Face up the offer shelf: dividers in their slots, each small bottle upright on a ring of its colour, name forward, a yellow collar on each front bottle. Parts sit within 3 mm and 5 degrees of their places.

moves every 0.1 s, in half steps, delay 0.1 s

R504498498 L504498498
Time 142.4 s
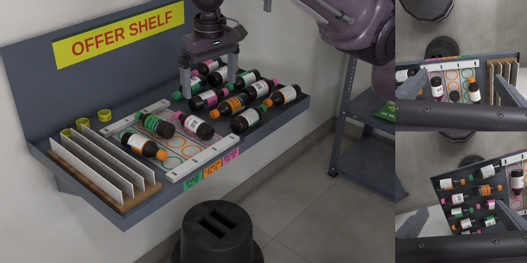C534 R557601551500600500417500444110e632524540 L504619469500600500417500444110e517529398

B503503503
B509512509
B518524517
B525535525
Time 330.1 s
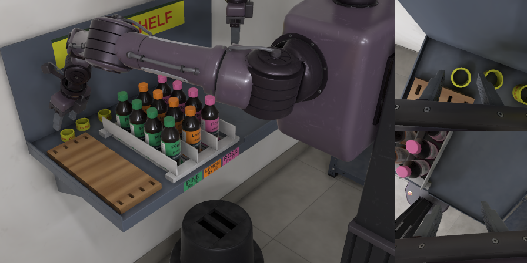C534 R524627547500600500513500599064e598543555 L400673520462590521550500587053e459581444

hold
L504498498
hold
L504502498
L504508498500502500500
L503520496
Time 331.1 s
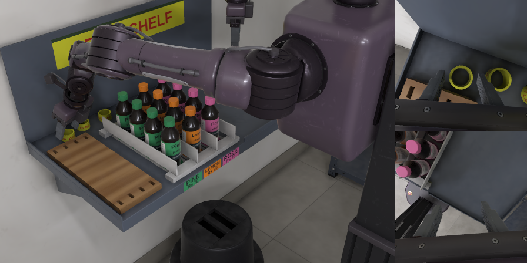C534 R524627547500600500513500599064e598543555 L401682521462590522550500586053e460586445

hold
hold
L502496499500500500481
L502498499
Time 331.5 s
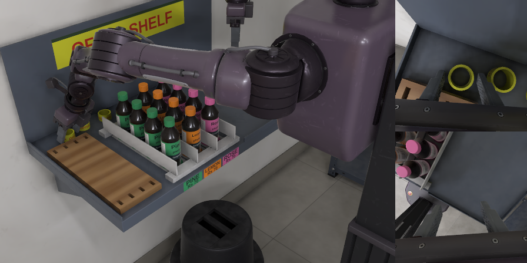C534 R524627547500600500513500599064e598543555 L401684520462590522550500586053e460588446

L503500496
L503500496
hold
hold
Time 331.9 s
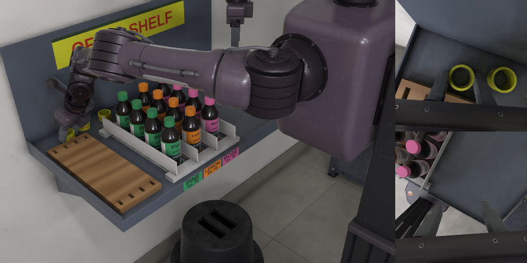C534 R524627547500600500513500599064e598543555 L401684520462590521550500586039e460588446

hold
L502498499500500500493
hold
L504498498501500502504
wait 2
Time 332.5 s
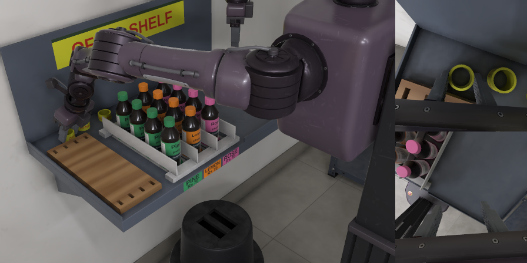C534 R524627547500600500513500599064e598543555 L401684521462590522550501586039e460588446

hold
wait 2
L502490499
L504476498500498500500
L503452496499494498500
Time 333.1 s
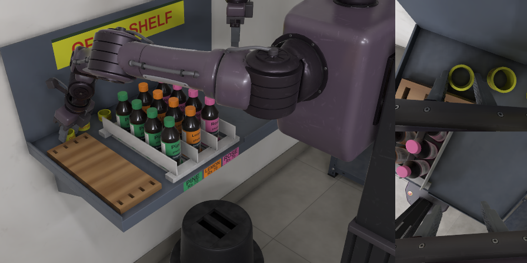C534 R524627547500600500513500599064e598543555 L401684521462590522550500586039e460588446

L508430494500490496500
L527418487499476494500
L551414478498462490500
L572414470498456490500
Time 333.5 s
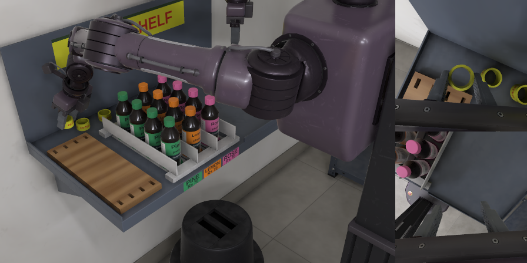C534 R524627547500600500513500599064e598543555 L403670519462591518541499591039e459580443

L587414463498452490500e507450492
L592414461498450492500e515438499
L595418462497450493500e527426509
L595438462495450494500e535428519
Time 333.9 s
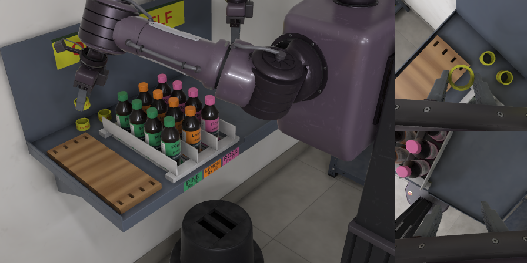C534 R524627547500600500513500599064e598543555 L420651512465593505507498600039e460568439

L594460460496450495500e537436522
L594482460495450498500e538446524
L592494461496450500500e541454529
L592500461496450502500e543458530
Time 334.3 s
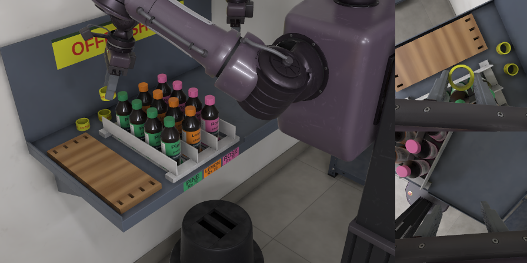C534 R525627548500600500513500599064e598543555 L441641504468594490470500595039e468553441

L594500460495450503500e547460533
L594500460493450503500e550462536
L594500460494450505500e552464535
L591508463494454507500e549474534
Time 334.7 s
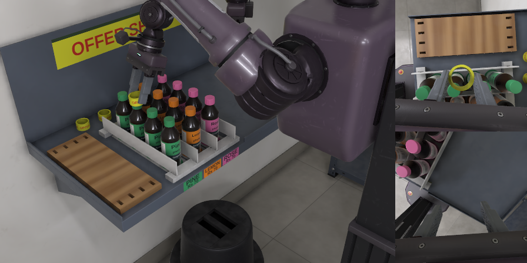C534 R524627547500600500513500599064e598543555 L461641496472593475437502577039e478543447

L580518464494458507500e531494532
L556522473495470504500
L531522485496484502500
L514514493498494501500
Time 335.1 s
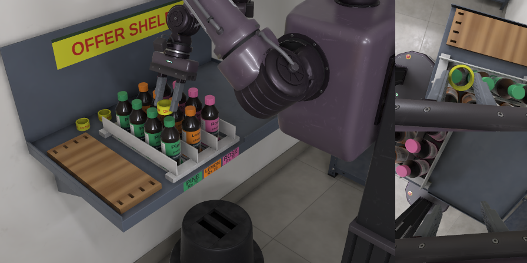C534 R525627548500600500513500599064e598543555 L477644489476590464416500555039e484540452

L505504496500498500500
hold
hold
hold
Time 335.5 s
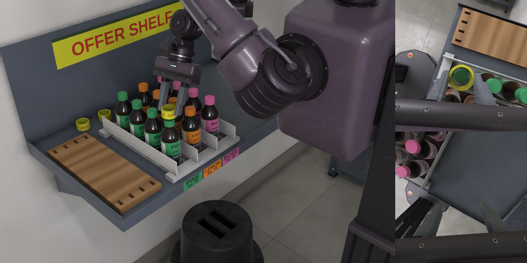C534 R524627548500600500513500599064e598543555 L479646489477590462415500552039e484541453

hold
L499500498
L499500498
L499500498
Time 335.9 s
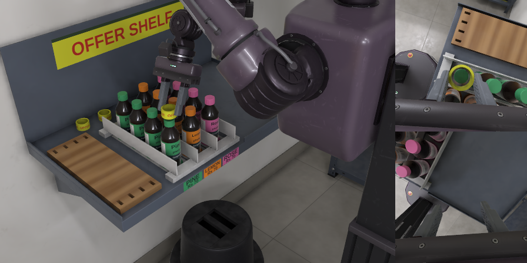C534 R525627548500600500513500599064e598543555 L479646489477590462415500552039e484541453

hold
hold
L501502497
L501508497
L501518497
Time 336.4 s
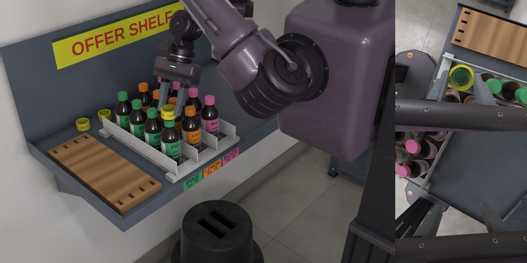C534 R525627548500600500513500599064e598543555 L479647489477590462415500552039e484541453

L501526497
L501528497
L501528497
L501526497
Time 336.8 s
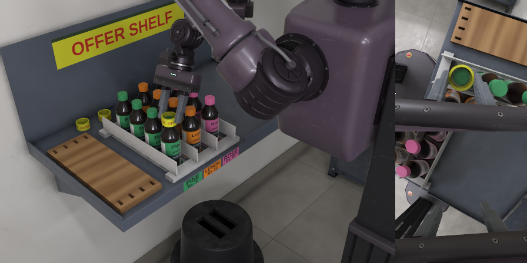C534 R524627548500600500513500599064e598543555 L479653489477590462415500552039e483544456

L503520496
L501510497
L501502497500500500515
L501500497
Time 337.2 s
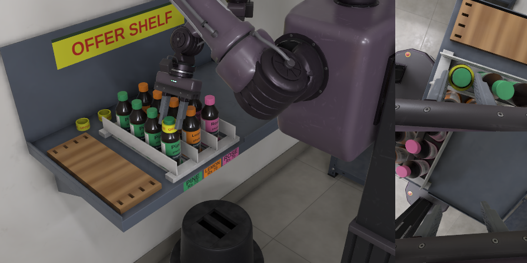C534 R525627548500600500513500599064e598543555 L479656489477590462415500552039e482547457

hold
hold
hold
L501500497
hold
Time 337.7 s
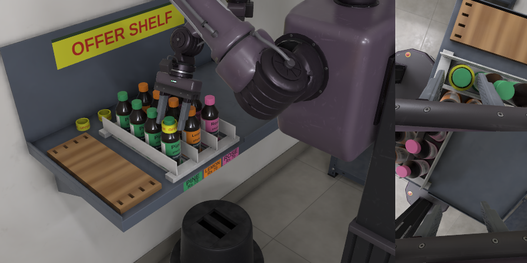C534 R525627548500600500513500599064e598543555 L479657489477590462415501552054e481547457

hold
hold
L501488497
L501474497
L502448499e515470484
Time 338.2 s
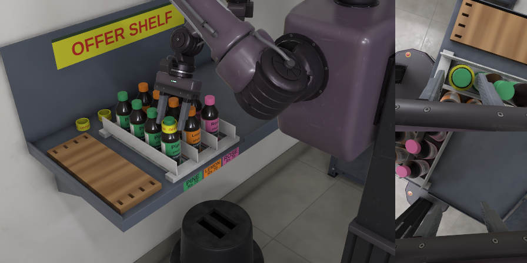C534 R524627548500600500513500599064e598543555 L479656489477590462415501552054e482547457

L500424500502504499500e530450475
L493418503503520496500e532444465
L481428511506540493500e523454460
L455456530506558490500e509472467
